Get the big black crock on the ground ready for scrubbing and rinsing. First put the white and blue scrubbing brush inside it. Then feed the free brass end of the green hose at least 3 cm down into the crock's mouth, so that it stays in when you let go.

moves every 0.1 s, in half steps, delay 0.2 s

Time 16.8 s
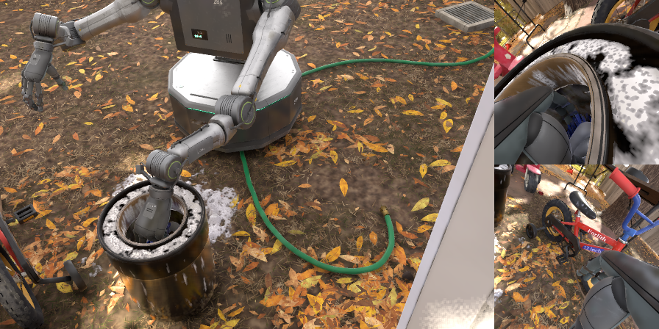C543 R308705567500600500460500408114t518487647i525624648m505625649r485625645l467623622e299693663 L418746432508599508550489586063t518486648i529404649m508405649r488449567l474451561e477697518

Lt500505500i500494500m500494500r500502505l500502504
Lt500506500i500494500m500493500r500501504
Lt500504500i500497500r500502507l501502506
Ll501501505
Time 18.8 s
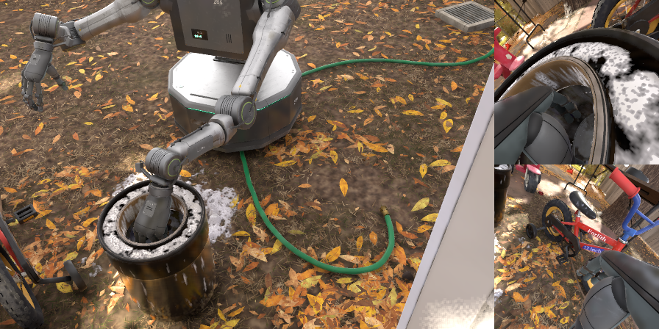C543 R308705567500600500460500408114t518487647i525624648m505625649r485625645l467623622e299693663 L418743432508599508550489586075t518491648i529398649m508398649r488452578l474454571e477697518

L505392505
L502386502
L498384498
L497388492
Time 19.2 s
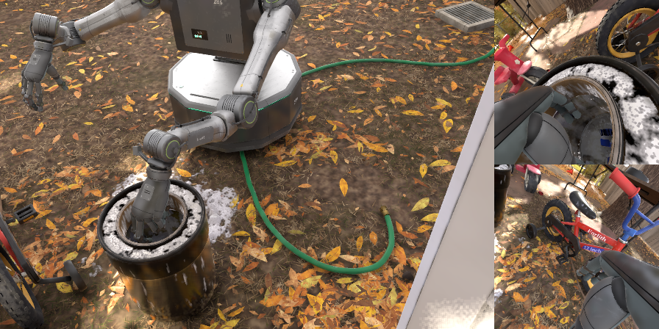C543 R308705567500600500460500408114t518487647i525624648m505625649r485625645l467623622e299693663 L419728434507599508550490586075t518491648i529398649m508398649r488452578l474454571e478695516

L494398491
L494418491
L495440493
L497464494
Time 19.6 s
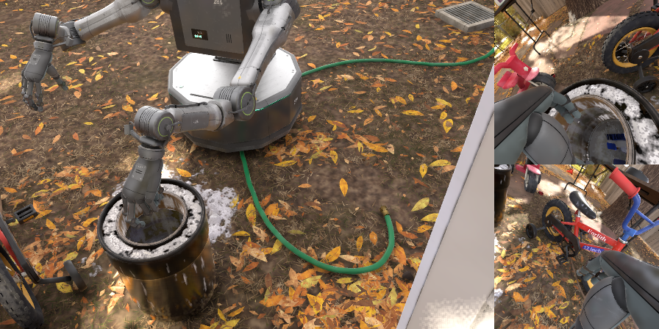C543 R308705567500600500460500408114t518487647i525624648m505625649r485625645l467623622e299693663 L419709433508599508550489586075t518491648i529398649m508398649r488452578l474454571e477684512

hold
hold
hold
hold
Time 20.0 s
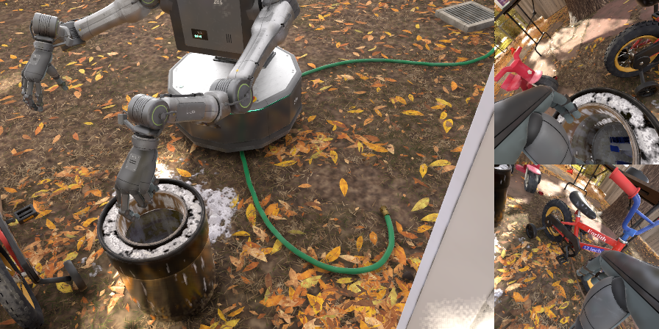C543 R308705567500600500460500408114t518487647i525624648m505625649r485625645l467623622e299693663 L418702432508599508550489586075t518491648i529398649m508398649r488452578l474454571e476677511

Lt500502501i499496501m499506498
Lt500509501i496489501m498526488
Lt500516500i494484500m498542467
Lt500517499i492486499m500541453
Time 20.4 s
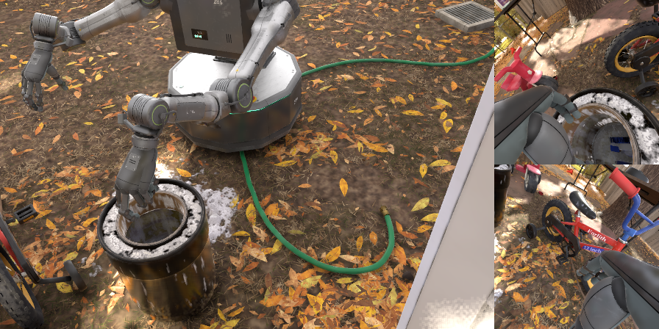C543 R308705567500600500460500408114t518487647i525624648m505625649r485625645l467623622e299693663 L418702432508599508550489586075t518491648i528397649m508399649r488452578l474454571e476677511

Lt500513498i495491499m499524457
Li495494498m500509477
Li497497499m501503491
Lm501500494
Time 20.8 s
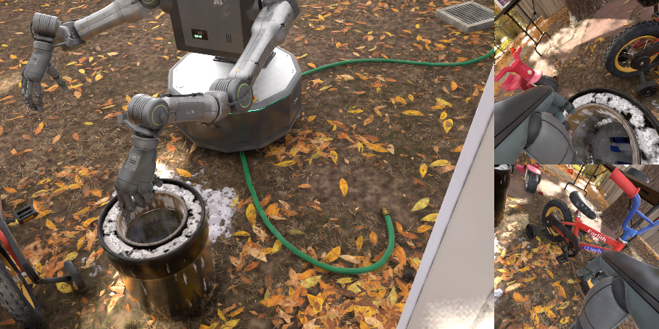C543 R308705567500600500460500408114t518487647i525624648m505625649r485625645l467623622e299693663 L418702432508599508550489586080t518510648i521379649m506447601r488452578l474454571e476677511

L504496501t500499500i499503500
L518488497499498496500t500495501i500508501
L539478493496494490500t500492501i500510501
L571472488495490481500t500490500i500510500
